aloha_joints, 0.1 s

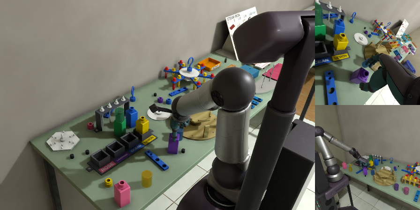R joints -86 17 -102 137 -21 20 60, 373 -117 100, 0 1 -100, 59 -81 -1, 58, tips 15 10 125, 24 83 126, 7 84 125, -10 40 66, -21 40 60. Torso joints 606. Base. Camera -188 667 880, 53 -63 -56, -74 -67 5
[-1.502, 0.295, -1.778, 2.383, -0.360, 0.343, 1.041, 0.61, 0.015, 0.010, 0.125, 0.024, 0.083, 0.126, 0.007, 0.084, 0.125, -0.010, 0.040, 0.066, -0.021, 0.040, 0.060, 0.606, 0.000, 0.000, 0.000]

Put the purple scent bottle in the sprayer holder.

[-1.317, 0.319, -1.592, 2.405, -0.369, 0.267, 1.080, 0.61, 0.015, 0.010, 0.125, 0.024, 0.084, 0.126, 0.007, 0.085, 0.125, -0.010, 0.040, 0.066, -0.022, 0.040, 0.059, 0.606, 0.000, 0.000, 0.000]
